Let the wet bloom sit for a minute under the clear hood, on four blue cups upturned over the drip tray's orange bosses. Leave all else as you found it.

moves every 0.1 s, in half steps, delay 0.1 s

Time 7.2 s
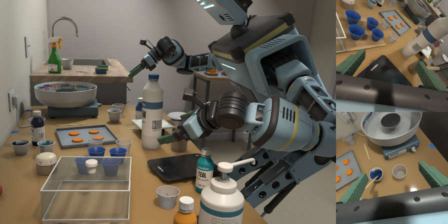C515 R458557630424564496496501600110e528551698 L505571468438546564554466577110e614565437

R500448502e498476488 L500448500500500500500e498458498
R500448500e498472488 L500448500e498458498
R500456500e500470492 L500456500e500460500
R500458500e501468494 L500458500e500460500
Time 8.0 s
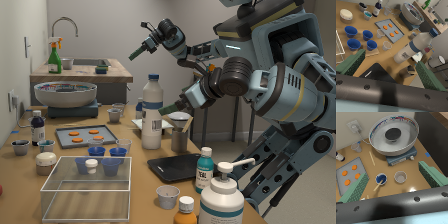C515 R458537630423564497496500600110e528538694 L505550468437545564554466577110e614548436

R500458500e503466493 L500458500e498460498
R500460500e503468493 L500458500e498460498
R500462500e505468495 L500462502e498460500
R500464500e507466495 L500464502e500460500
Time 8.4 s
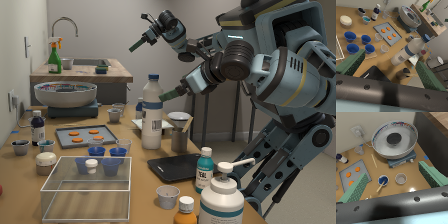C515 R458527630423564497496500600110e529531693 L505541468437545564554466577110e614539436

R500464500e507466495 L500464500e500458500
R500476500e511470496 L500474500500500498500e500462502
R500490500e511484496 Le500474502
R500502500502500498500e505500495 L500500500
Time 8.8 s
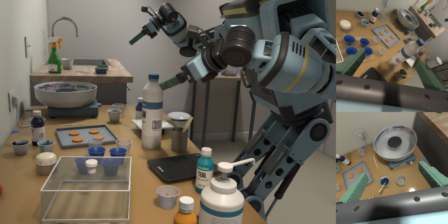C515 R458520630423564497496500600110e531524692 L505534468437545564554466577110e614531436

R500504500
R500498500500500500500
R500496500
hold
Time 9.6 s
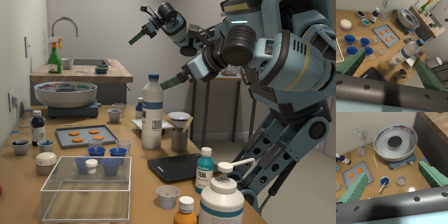C515 R457520629424564496495500600110e530524691 L505534468437545563553466578110e615529438

B516476535
B519472542
B522470547
B523468550
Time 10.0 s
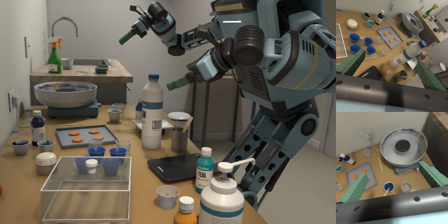C515 R445520622424564488485500599110e511524691 L509534467431545556545466583110e621529448

B523467551
B522469549
B521471545
B518475539
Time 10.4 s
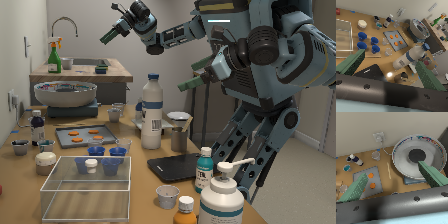C515 R427520609427564477470500595110e482524687 L514534465423545545532466589110e628529463

B514480531
B510485523
B506491514
hold
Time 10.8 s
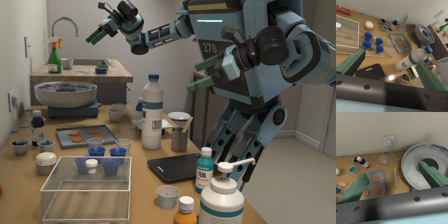C515 R417520599430564470460500592110e463524682 L518534465419545537523466591110e631529474

hold
hold
hold
hold
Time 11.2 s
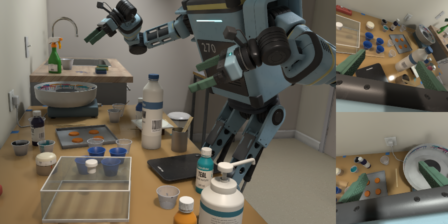C515 R416520598430564469459500591110e462524682 L519534464419545536522466591110e632529475

hold
hold
R500500500500500500460 L489514506498498498463
R500500500500500500460 L472532514495496495500
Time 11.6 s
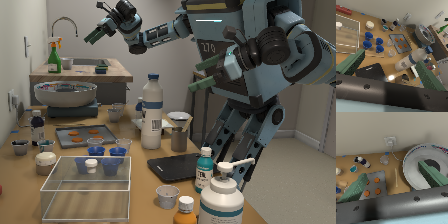C515 R416520598430564469459500591110e462524682 L518534465419545536522466591110e632529475

R500500500500500500460 L456550523490492492500
R500500500500500500473 L445564529487490488500
L439572532487490486500e457498478
L437572533487490488500e441530489
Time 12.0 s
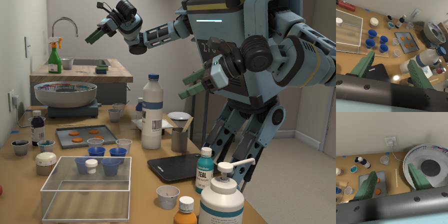C515 R416520598430564469460500591063e462524682 L509544469420553529515471594073e628526471

L433574534486490489500e433554501
L433576534485488487500e425566513
L435574533485488487500e421572522
L434574536485488487500e418570530
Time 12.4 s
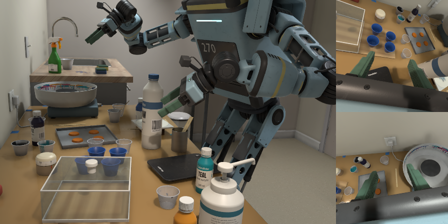C515 R416520598430564469460500591062e462524682 L496561475424563516505480598073e614536471

L434576536485488487500e416566537
L435572531485488487500e417558543
L439574531485490487500
L442566528487490488500
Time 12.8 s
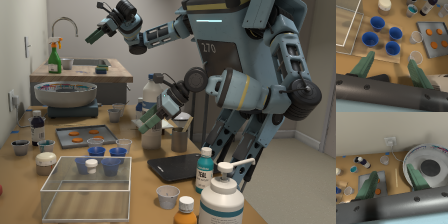C515 R416520598430564469460500591062e462524682 L481578483430572502494491599073e596550479

L454554525490492490500
L471536516493494493500
L487518507
L496506503
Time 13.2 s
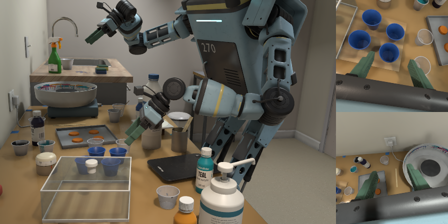C515 R416520598430564469460500591062e462524682 L471590488436576493488499599073e583557487

hold
hold
L495512493
L489524486
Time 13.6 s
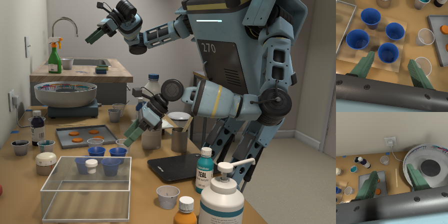C515 R416520598430564469459500591062e462524682 L470591488436576492487500599073e582557488

L482530489
L478530492498500500497
L477530496
L477530496500500500497
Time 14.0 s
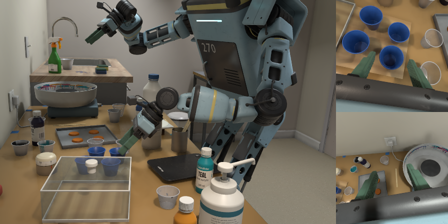C515 R416520598430564469460500591062e462524682 L466597485436576492487500599070e579558489

L477526498
L479522498500500500497
hold
L498504500
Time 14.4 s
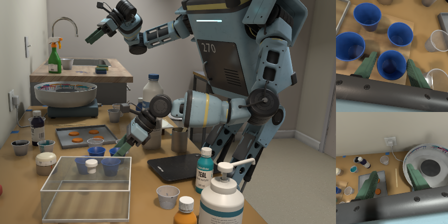C515 R416520598430564469460500591062e462524682 L462603485436577492488500599064e574559492

hold
L500500500500500500497
L500500500500500500496
hold
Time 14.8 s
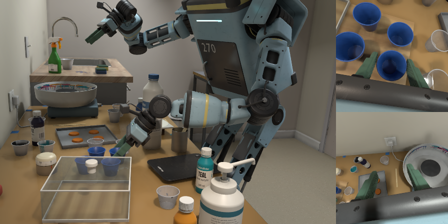C515 R416520598430564469459500591062e462524682 L462603485436576492488500599060e574559492

L500500500500500500497
hold
L500500500500500500497
hold
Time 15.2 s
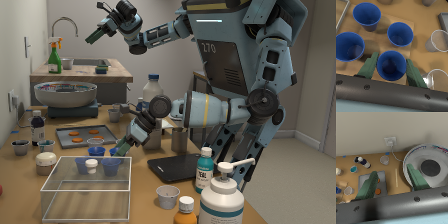C515 R416520598430564469459500591062e462524682 L462603485436576492488500599054e574559492

L500500500500500500497
hold
hold
R502502489495498495500 L500488500
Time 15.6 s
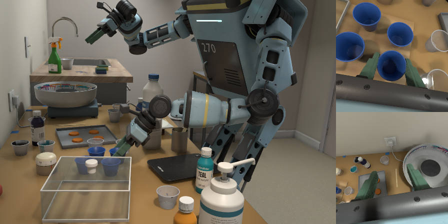C515 R416520598430564469459500591062e462524682 L462603485436576492488500599052e574559492

R507506474486496489500 L500468498
R511508461478496482500 L502446491501504506500
R511510455473494479500 L508430480505510515500
R513510451471492479500 L513430471511514524500
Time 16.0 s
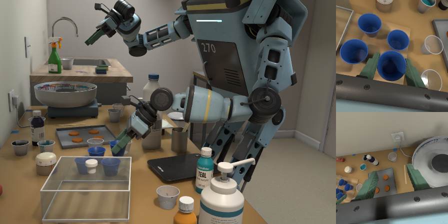C515 R418521592438567459458515589062e462526680 L462594484433574494490499599052e575557490

R513510453471492477500 L514442469512518528500
R513506455471494477500 L509450476512518530500
R511508455473494477500 L502450489513518532500
R511508455471492477500 L491444506513518532500
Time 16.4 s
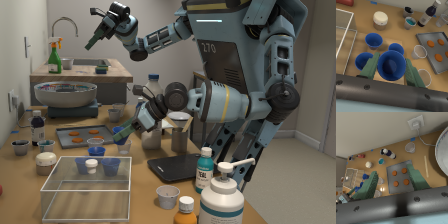C515 R421523581452566442458541581062e463531676 L464581478419558510504490599052e584553482

R512506457471492477500 L482438522513518532500
R512506459471494477500 L472434536512518530500
R512506459471494477500 L467432547513518532500
R512504459471492477500 L463430552513518532500
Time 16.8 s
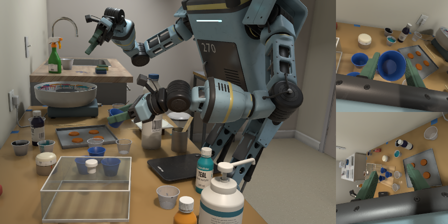C515 R424525572467558426463565567062e465537671 L460567484410536526522484596052e586551480

R510504459471492477500 L464430556510518531500
R510504459471492477500 L464428556510520531500
R513504461471494479500 L464432554512520530500
R513504461473494479500 L463430552513518532500
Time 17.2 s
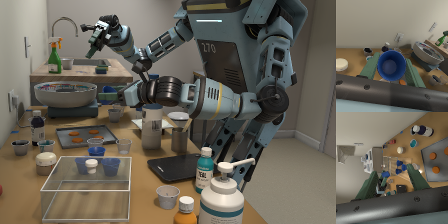C515 R426525563481545413473583549062e469544666 L451552496410512542539483590052e578555486

R511502461473492477500 L467430551511518533500
R511502461471492477500 L467432551510518531500
R511502461471494477500 L468430553512518530500
R510504459471494477500 L468430553512518530500
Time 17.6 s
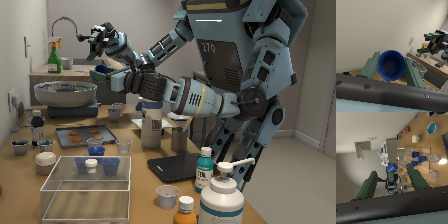C515 R429526554493528404487595528062e473550660 L444537508417487554555487582052e565558496

R510502459471494477500 L468430553512518530500
R510502459471494477500 L471438547510516529500
R510502459471494477500 L479452537506512521500
R510502459473494479500 L488472523504508511500
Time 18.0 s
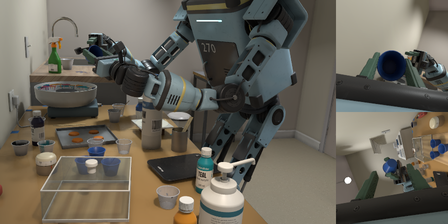C515 R431526545501507400503600507062e479556651 L437522519430465562568494573052e550556506

R512502457471492477500 L496486509
R510502459473492479500
R509504464476494480500
R505502475483498487500
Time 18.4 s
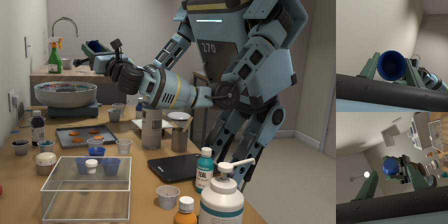C515 R433526536506486401520597487062e484560640 L436520521433462563570495571052e546555508

hold
R500498500500500498500
hold
hold
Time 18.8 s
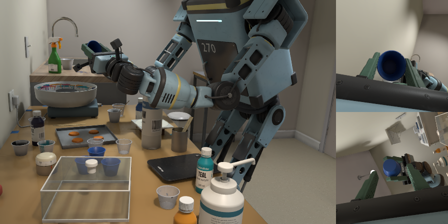C515 R433526534506480402525595482062e487561635 L436520521433462563570495572052e546555508

R506492487
R511484475
R512482467
R507486464500500500497
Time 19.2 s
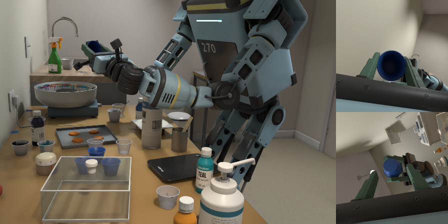C515 R435524530506480402525595482062e487560634 L436520521433462563570495572052e546555508

R505490462500500500496
R504492460
R501492465500500500497
R500494471
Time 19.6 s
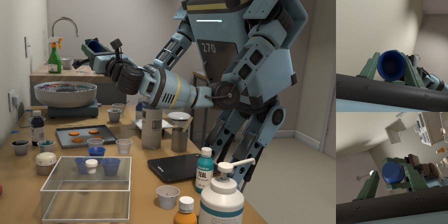C515 R436522522507480402525595482056e486558628 L436520521433462563570495572052e546555508

R501498484e502496481
hold
hold
R500498502500500500497
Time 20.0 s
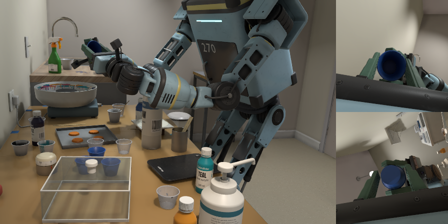C515 R436521519507480402525595482055e486557625 L436520521433462563570495572052e546555508

R500500500500500500496
hold
R500500500500500500497
hold
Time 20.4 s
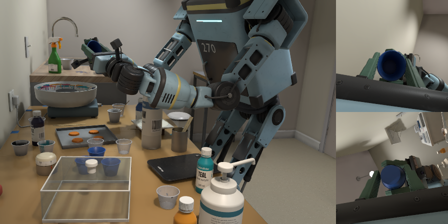C515 R436521519507480402525595482049e486557625 L436520521433462563570495572052e546555508

R500500500500500500497
hold
hold
L498500500500500502519
hold
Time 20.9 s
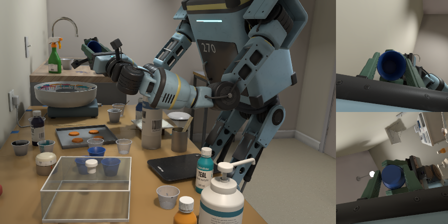C515 R436521519507480402525595482047e486557625 L436520521433462563570495572052e546555508

L500500500500500500500
hold
L500500500
hold
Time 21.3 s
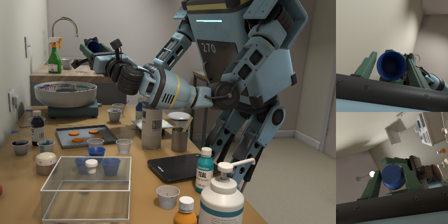C515 R436521519507480402525595482047e486557625 L436520521433462563570496572071e546555508

R496502503500500502500 L502502498
R488508513503500505500 L510510488500498498500
R480514522508500511500 L519520474499496494500
R484518522516498517500 L519536462497490486500
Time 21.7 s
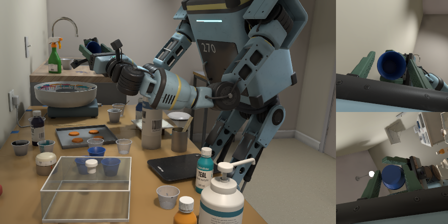C515 R435522520507481402523596483046e485557625 L437521520432462563569495572071e547555508

R491518514521496524500 L513548455493484477500
R498518509524496528500 L508552456493480473500
R499518506524498530500 L506550456493480473500
R499518506524498530500 L504552458492480471500e538498468
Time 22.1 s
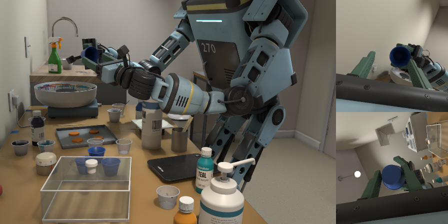C515 R433526524510497401506600498046e479553631 L440530511421475556560488579071e557558501

R499516504524496530500 L502548459492480471500e536492464
R499518506526496527500 L504550460492480471500
R499522506526498527500 L506552460492480471500
R498524509524498530500 L506548460493482473500
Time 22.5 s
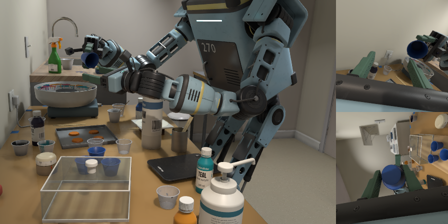C515 R432530525511518402484597516046e473549635 L441541501410497543543482588071e565556493

R498526509524496530500 L506548460495482473500
R496532511524496528500 L506548460495480473500
R496536513524496528500 L506552460492480471500
R496542513524498528500 L507552462492480471500
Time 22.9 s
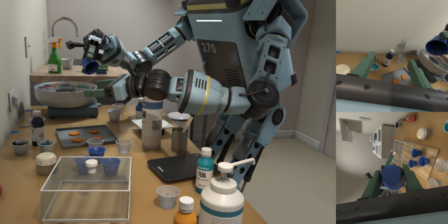C515 R432536527506538408462587533046e469545638 L443552492406518529525479595071e571551484

R495550515526498529500 L506552460492480471500
R494560520526496529500 L509554462492480471500
R494568522524496528500e504508511 L509556464492480471500
R494576522524498528500 L507556464492480471500
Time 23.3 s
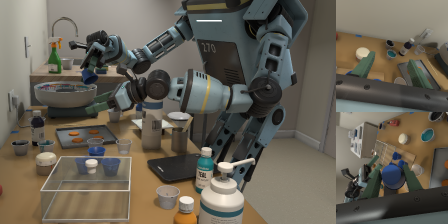C515 R431548530498555417444568547046e467543641 L444563483409540513506482598071e571549482

R494578522524498528500 L507556464492480471500
R493580524524498530500 L510556467492480471500
R493578524524496530500 L510556469493480473500
R493576524524496528500 L508556470493480473500
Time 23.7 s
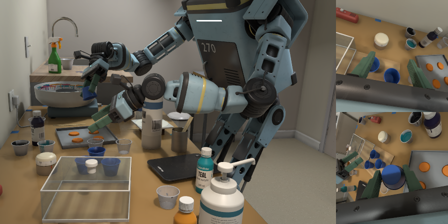C515 R429565535485567428430545556046e469546644 L447576475420559497487488598071e567550484

R493580526526498527500 L508556470492480471500
R493580526526498529500 L509548474493482475500
R492574522524498528500 L508538480494486481500
R496564519519498523500 L506522489498492488500
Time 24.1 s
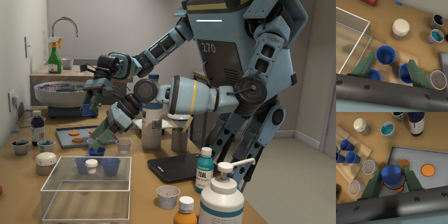C515 R427582541471575441422517560046e471548645 L449587469434573482471497596071e561550487

R497548515514498518500
R496524509
R500506502502500502500
R500500500
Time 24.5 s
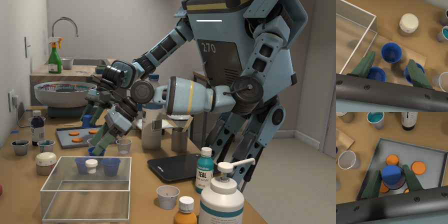C515 R426593544461576448420500560046e473551645 L450590467439576479468500595071e560550488

hold
R497502496 L498502500
R489508484 L493508497
R478516470 L487516496
